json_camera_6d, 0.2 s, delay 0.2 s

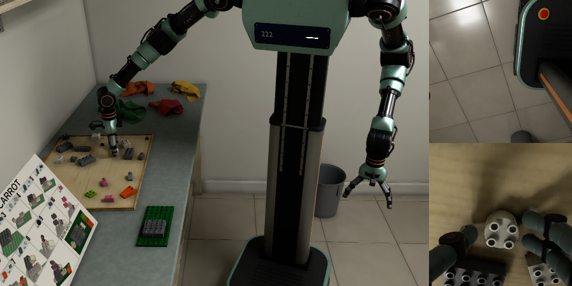R -415 25 1714, 1 86 51, -26 -49 83, 39, tips 0 -29 145, 12 28 147, -12 27 147. L 542 197 1466, 2 87 49, -93 -17 34, 126, tips 0 75 145, 12 -74 147, -12 -74 147. Base. Camera 1681, -2 -87 -49
{"right": {"position": [-0.415, 0.025, 1.714], "rotation": [-0.966, 0.145, -0.217, -0.260, -0.492, 0.831], "gripper": 0.039, "thumb": [0.000, -0.029, 0.145], "index": [0.012, 0.028, 0.147], "middle": [-0.012, 0.027, 0.147]}, "left": {"position": [0.542, 0.197, 1.466], "rotation": [-0.379, 0.458, -0.804, -0.925, -0.171, 0.339], "gripper": 0.126, "thumb": [0.000, 0.075, 0.145], "index": [0.012, -0.074, 0.147], "middle": [-0.012, -0.074, 0.147]}, "base": [0.000, 0.000, 0.000]}

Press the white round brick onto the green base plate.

{"right": {"position": [-0.415, 0.025, 1.714], "rotation": [-0.966, 0.144, -0.216, -0.260, -0.492, 0.831], "gripper": 0.026, "thumb": [0.000, -0.022, 0.145], "index": [0.012, 0.020, 0.147], "middle": [-0.012, 0.020, 0.147]}, "left": {"position": [0.542, 0.197, 1.466], "rotation": [-0.379, 0.459, -0.804, -0.925, -0.171, 0.338], "gripper": 0.126, "thumb": [0.000, 0.075, 0.145], "index": [0.012, -0.074, 0.147], "middle": [-0.012, -0.074, 0.147]}, "base": [0.000, 0.000, 0.000]}
